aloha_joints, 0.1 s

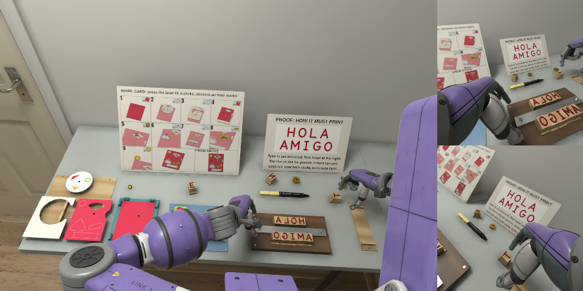R joints 93 56 -88 101 62 -41 42, 540 -164 79, -6 20 -98, 96 29 0, 41, tips 15 5 125, 15 77 125, 6 44 74, -10 40 66. L joints 71 68 -78 127 32 -41 86, 431 136 77, -1 -47 -88, -100 0 1, 42, tips 16 -4 124, 15 -80 126, 6 -43 74, -10 -40 66. Torso joints 458. Base. Camera -17 260 894, 67 -1 -74, 4 -100 5
[1.244, 1.190, -1.354, 2.219, 0.551, -0.713, 1.504, 0.44, 0.016, -0.004, 0.124, 0.015, -0.080, 0.126, 0.006, -0.043, 0.074, -0.010, -0.040, 0.066, 1.617, 0.969, -1.542, 1.766, 1.078, -0.709, 0.727, 0.43, 0.015, 0.005, 0.125, 0.015, 0.077, 0.125, 0.006, 0.044, 0.074, -0.010, 0.040, 0.066, 0.458, 0.000, 0.000, 0.000]

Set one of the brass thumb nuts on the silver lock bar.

[1.244, 1.189, -1.354, 2.220, 0.550, -0.714, 1.505, 0.31, 0.016, -0.016, 0.124, 0.015, -0.075, 0.126, 0.006, -0.044, 0.073, -0.010, -0.040, 0.066, 1.661, 0.873, -1.571, 1.511, 1.262, -0.678, 0.318, 0.30, 0.015, 0.016, 0.125, 0.015, 0.072, 0.125, 0.006, 0.043, 0.073, -0.010, 0.040, 0.066, 0.458, 0.000, 0.000, 0.000]
